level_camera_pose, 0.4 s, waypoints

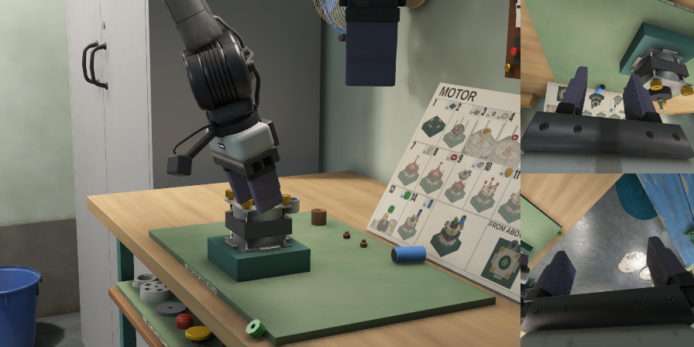R 93 58 708, 0 100 0, -10 0 -99, 94. L -3 264 1089, 29 94 16, -48 0 88, 48. Base. Camera 418, 0 21 98, 100 0 0
R523514427500600500490500401094 L499566522529594516452500588048 B500500500

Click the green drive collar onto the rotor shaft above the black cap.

L500580496552581527454500589048
